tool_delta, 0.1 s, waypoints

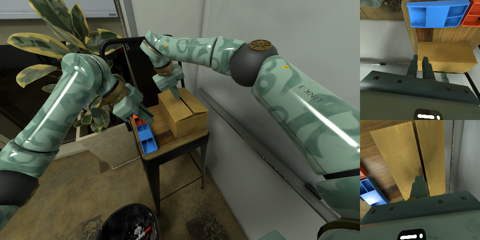R -15 288 470, 31 94 14, 85 -34 40, 0. L -107 286 317, 52 84 16, -20 -7 98, 14. Base. Head -20 43. Camera 1205, 0 68 73, 100 0 0

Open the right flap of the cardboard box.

R500500499500502500500 L432525553487465476486 B500500500 E503500
